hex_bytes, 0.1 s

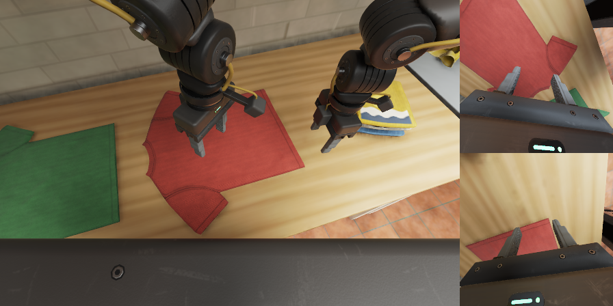R 239 472 317, 0 100 0, 17 0 -98, 63. L -40 376 250, 0 100 0, -56 0 -83, 63. Base. Head 0 60. Camera 577, 0 87 50, 100 0 0

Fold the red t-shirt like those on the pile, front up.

7D680882D8047F37E678380584D8727FD800732790800800800800800
